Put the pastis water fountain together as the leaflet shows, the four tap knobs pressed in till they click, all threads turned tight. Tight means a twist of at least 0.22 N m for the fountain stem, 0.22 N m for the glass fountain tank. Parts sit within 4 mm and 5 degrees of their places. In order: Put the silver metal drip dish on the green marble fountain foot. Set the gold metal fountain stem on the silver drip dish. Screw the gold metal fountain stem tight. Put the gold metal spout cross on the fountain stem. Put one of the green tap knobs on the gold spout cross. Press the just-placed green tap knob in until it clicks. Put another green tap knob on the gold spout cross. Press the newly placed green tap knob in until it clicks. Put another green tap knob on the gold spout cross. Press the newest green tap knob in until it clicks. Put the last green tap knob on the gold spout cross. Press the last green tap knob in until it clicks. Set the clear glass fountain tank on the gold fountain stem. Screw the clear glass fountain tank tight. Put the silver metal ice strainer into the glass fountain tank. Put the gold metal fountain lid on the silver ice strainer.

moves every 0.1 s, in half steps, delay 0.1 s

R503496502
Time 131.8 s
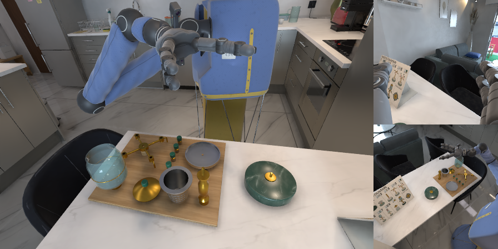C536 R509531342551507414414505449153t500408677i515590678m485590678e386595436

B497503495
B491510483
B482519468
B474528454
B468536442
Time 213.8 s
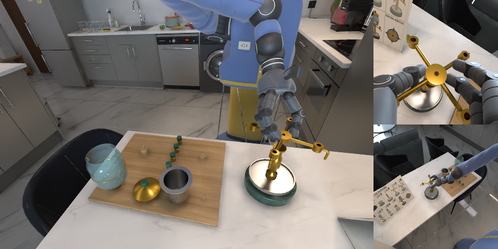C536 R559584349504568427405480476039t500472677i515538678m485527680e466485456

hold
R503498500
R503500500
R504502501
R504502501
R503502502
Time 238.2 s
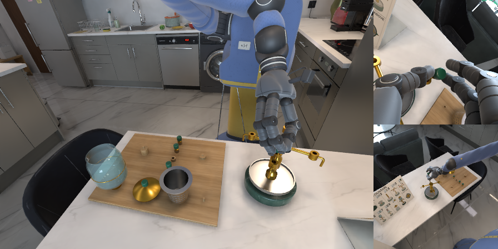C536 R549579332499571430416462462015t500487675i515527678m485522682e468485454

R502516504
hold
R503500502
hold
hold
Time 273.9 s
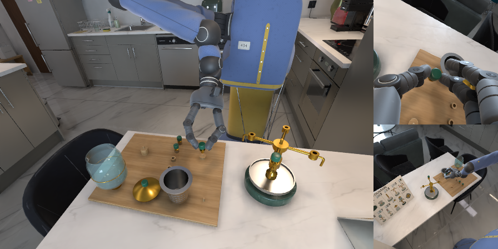C536 R507596357484564425404472496019t500481677i515527678m485516680e436498476

R593452471500490500500e550476458
R596456471500490500500e550480458
R596460471500490500500e553482458
R596462471498490499500e558482459
R597466469498490499500
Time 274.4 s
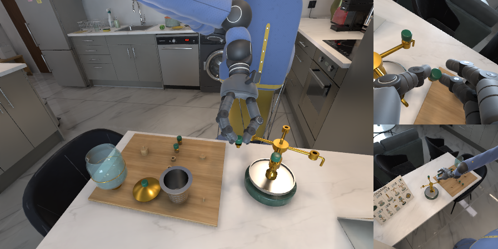C536 R532584348491565424405472487019t500481677i515527678m485516680e452490464

R599468471498488499500
R599474471500488500500
R600480469500490500500
R603486469500488500500e564500456
R600494469498488499500e562504460
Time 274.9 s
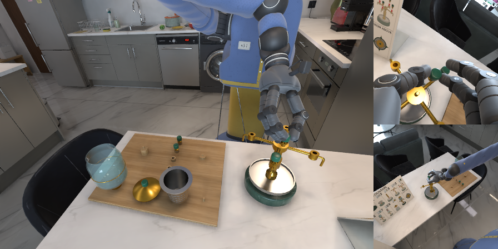C536 R558577339498565424406472478019t500481677i515527678m485516680e469487453

R586498474498490499500e550512465
R568504482500490500500
R537504491
R512500497498498499500
R502498501
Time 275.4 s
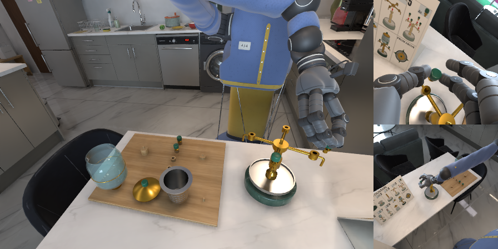C536 R578578333505565424409472470019t500481677i515527678m485516680e482488445

hold
hold
R504498501
hold
hold
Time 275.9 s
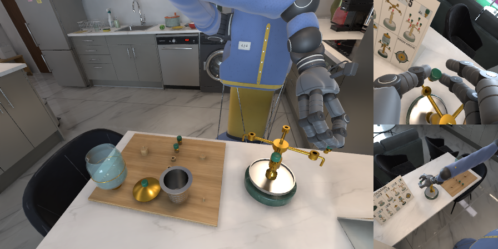C536 R578578333505565424409473470019t500481677i515527678m485516680e481488445

R495504519502498504500
R491510534504494508500
R495514529
R500516513
R503512502
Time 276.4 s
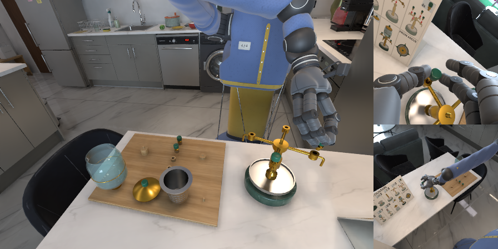C536 R576580338505566425410470467019t500481677i515527678m485516680e480487446

hold
hold
hold
R503498502
R503500502
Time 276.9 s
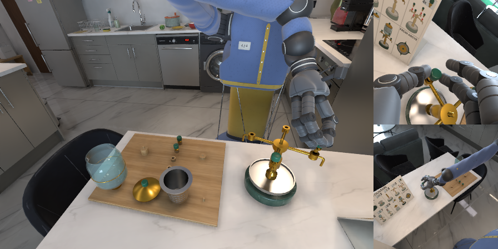C536 R576581338505566425410470467019t500481677i515527678m485516680e480488445

R503504502
R504506501
R504506501
R502506501
R502508501
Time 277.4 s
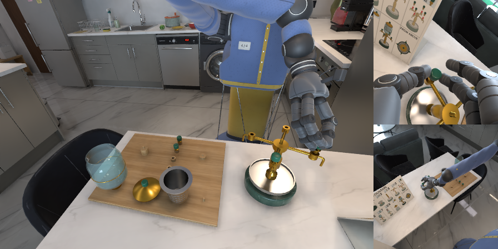C536 R577583338505566425410470467019t500481677i515527678m485516680e480489445

R502508501
R503506502
R503504502
R504504501502500501500
R504504498504500505500
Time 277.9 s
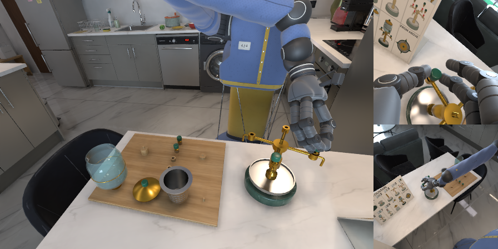C536 R577585338505566425410470467019t500481677i515527678m485516680e480490444

R506504499505500506500
R507502501505500506500
R506502499
R503500500500500503500
hold
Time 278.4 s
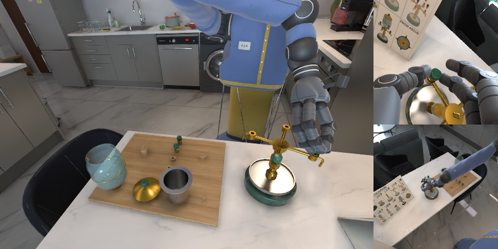C536 R577587338502569427412467466018t500481677i515527678m485516680e483489443

hold
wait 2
Rt500501500m500497499
Rm500499500
Rt500499500i500501500m500501500
Rt500498500i500503500m500501500
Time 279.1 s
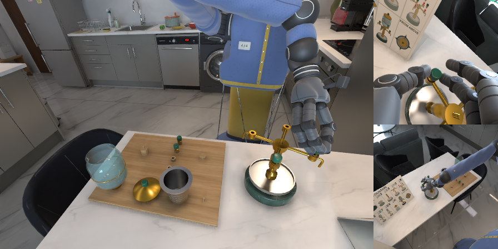C536 R577587338502569427412467466020t500480678i515527678m485517680e484489443

Rt500497499i500504500m500502499
Rt500496499i500505500m500503499
Rt500492499i500506500m500512498
Rt500494500i500502500m500510499
Rt500496500i500498500m500506499
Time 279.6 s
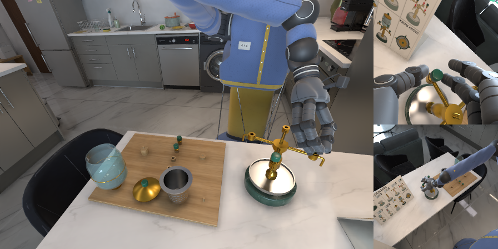C536 R577587338502569427412467466030t500475677i515533678m485522679e484489443

Ri500495500m500501500
R503494502i500494500m500499500
R503478502
R504460501
R500456500
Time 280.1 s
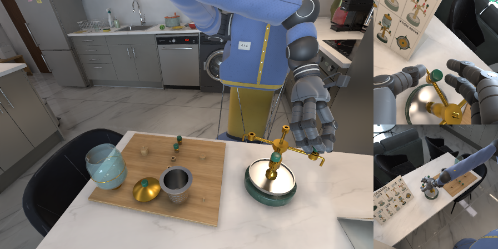C536 R577585338502569427412467466035t500471677i515528678m485528679e484488443

R494464501
R482476501
R472488501
R469498501
R474502500
